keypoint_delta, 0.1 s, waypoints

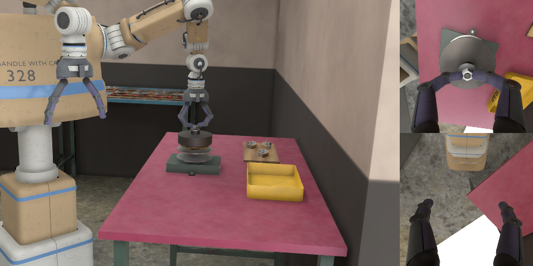R -306 233 1113, 0 100 0, 76 0 65, 126, tips 0 -74 146, 0 74 147. L -7 361 1572, 0 100 0, 98 0 21, 14, tips 0 18 129, 0 -13 130. Base. Camera 513, 1 23 97, 100 -3 0

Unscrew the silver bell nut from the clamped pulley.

R500500501500500500500500500 L501500499480499510522499491t500494497i500513493 B500500500
